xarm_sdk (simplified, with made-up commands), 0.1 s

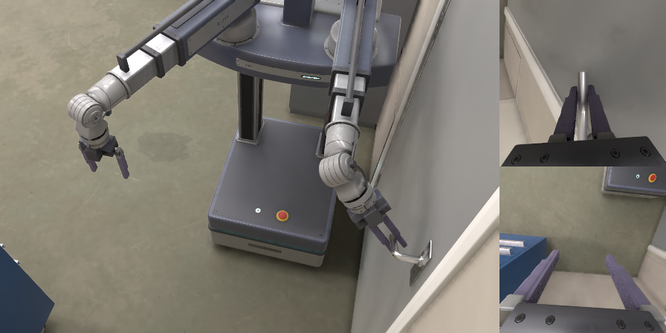R 529 -385 885, 0 0 -100, 0 100 0, 80. L 603 354 960, 23 69 -69, -54 68 50, 16. Camera 1156 152 1974, -55 -14 -82, -24 97 0
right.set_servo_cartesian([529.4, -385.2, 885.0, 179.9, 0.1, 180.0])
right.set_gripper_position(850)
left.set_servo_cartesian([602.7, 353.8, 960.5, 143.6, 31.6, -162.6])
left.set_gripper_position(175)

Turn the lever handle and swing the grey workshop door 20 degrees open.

right.set_servo_cartesian([530.5, -384.8, 884.4, 180.0, 0.0, 180.0])
left.set_servo_cartesian([606.1, 347.7, 955.7, 145.9, 32.8, -161.4])
left.set_gripper_position(4)
